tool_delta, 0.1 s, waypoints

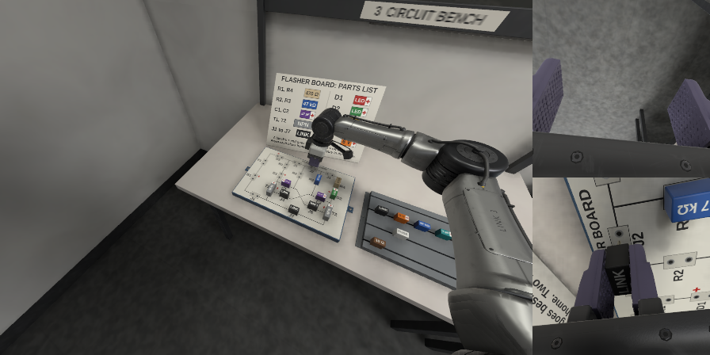R 191 508 480, 0 100 0, -45 0 -89, 17. L -564 290 66, 0 100 0, 43 0 90, 94. Base. Head -25 52. Camera 554, 0 79 62, 100 0 0

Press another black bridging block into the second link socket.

R501500512500500501483 L500501500 B500500500 E502501
